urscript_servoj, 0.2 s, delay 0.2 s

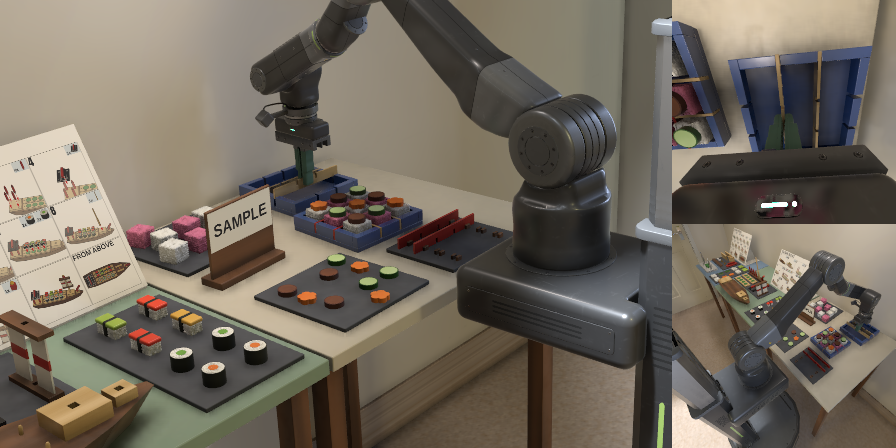R joints 5 67 53 0 61 -91, 719 -123 45, 0 0 -100, 100 -7 0, 3. Torso joints 491. Base. Camera -763 1358 800, 64 -67 -38, -74 -67 -6
servoj([0.0854, 1.1613, 0.9173, -0.0035, 1.0594, -1.5866])
rq_move(249)
set_torso([0.491])
set_base([0.000, 0.000, 0.0000])

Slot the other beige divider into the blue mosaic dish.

servoj([0.0859, 1.1650, 0.9157, -0.0033, 1.0584, -1.5872])
rq_move(255)
set_base([0.000, 0.000, -0.0004])
